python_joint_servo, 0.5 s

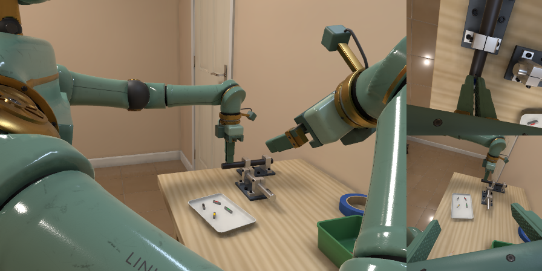R joints 63 49 -27 107 -95 92 -89, 496 -162 306, 11 88 -46, 92 9 39, 110. L joints 84 34 -71 59 -143 110 -21, 629 313 63, 1 0 -100, -12 -99 0, 5. Torso joints 266. Camera 155 -549 439, 39 87 -29, 91 -40 0
right.servo_j([1.108, 0.858, -0.463, 1.862, -1.650, 1.604, -1.546])
right.gripper.move(0.110)
left.servo_j([1.461, 0.599, -1.231, 1.027, -2.491, 1.925, -0.363])
left.gripper.move(0.005)
torso.move(0.266)

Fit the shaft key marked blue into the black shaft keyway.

right.servo_j([1.108, 0.859, -0.462, 1.863, -1.649, 1.604, -1.545])
left.servo_j([1.454, 0.608, -1.231, 1.046, -2.490, 1.922, -0.360])
left.gripper.move(0.000)
